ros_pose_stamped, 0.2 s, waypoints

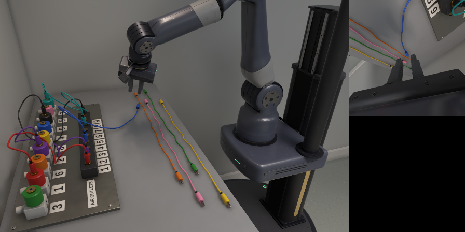R 484 -117 130, 4 -49 -87, 91 -33 24, 21. Base. Camera 625 751 498, -27 -84 -48, -95 31 0
pose: {position: {x: 0.4840, y: -0.1166, z: 0.1298}, orientation: {x: 0.808, y: 0.531, z: -0.121, w: 0.225}}
gripper: {position: 0.0208}
base: {forward: 0.0000, left: 0.0000, turn_left: 0.000}

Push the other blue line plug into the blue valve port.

pose: {position: {x: 0.4686, y: -0.1642, z: 0.0798}, orientation: {x: 0.675, y: 0.626, z: -0.264, w: 0.287}}
base: {forward: 0.0003, left: -0.0003, turn_left: 0.000}
